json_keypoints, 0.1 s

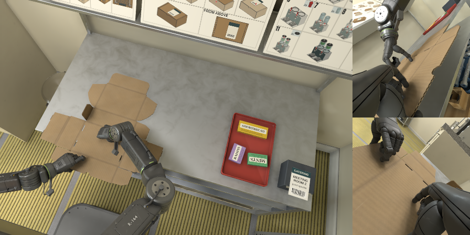R 505 -27 733, 0 0 -100, 4 100 0, 46, tips 12 1 104, 11 81 105, 5 37 63, -8 34 56, -18 33 50. L 375 59 712, 33 -24 -91, -73 55 -40, 29, tips 14 -10 91, 13 -68 91, 5 -37 62, -8 -34 55, -18 -33 50. Base. Camera 248 -393 1829, 38 9 -92, 28 -96 2
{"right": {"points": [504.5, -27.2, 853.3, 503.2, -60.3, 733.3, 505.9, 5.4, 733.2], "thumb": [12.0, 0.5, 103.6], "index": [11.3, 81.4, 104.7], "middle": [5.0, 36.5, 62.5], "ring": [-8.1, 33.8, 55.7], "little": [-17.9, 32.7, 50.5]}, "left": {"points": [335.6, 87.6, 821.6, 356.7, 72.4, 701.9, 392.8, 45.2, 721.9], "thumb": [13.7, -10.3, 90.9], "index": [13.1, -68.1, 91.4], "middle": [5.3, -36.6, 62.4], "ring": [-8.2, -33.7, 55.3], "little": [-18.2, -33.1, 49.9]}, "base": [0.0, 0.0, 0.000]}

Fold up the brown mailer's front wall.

{"right": {"points": [504.4, -27.0, 844.9, 502.9, -53.8, 725.1, 505.0, -2.5, 724.6], "thumb": [12.1, 8.6, 104.1], "index": [12.0, 76.9, 105.6], "middle": [5.0, 36.5, 62.8], "ring": [-8.2, 34.1, 55.6], "little": [-17.5, 32.7, 50.8]}, "left": {"points": [342.6, 85.8, 847.4, 361.7, 71.6, 727.3, 397.4, 44.9, 745.8], "thumb": [12.2, -11.4, 90.8], "index": [13.0, -67.4, 91.6], "middle": [5.3, -36.7, 62.0], "little": [-18.1, -33.0, 49.4]}, "base": [0.3, 0.0, 0.000]}
